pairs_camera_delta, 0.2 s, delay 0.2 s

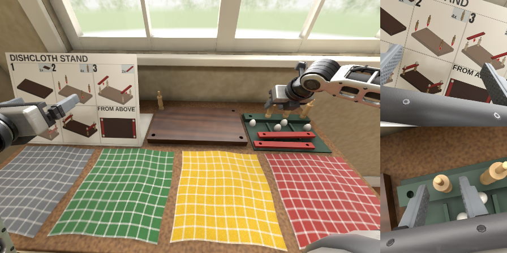R 321 -78 568, 2 22 97, 100 3 -3, 43. L -337 -59 348, -13 -50 86, 99 -9 10, 110. Base. Head -18 42. Camera 406, 0 -74 -67

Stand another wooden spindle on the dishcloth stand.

R: position x=+0 y=+8 z=+34 rotation rx=+0.1 ry=+0.0 rz=-0.1 | L: position x=+0 y=+0 z=+0 | base forward=+0 left=+0 turn_left=+0.0
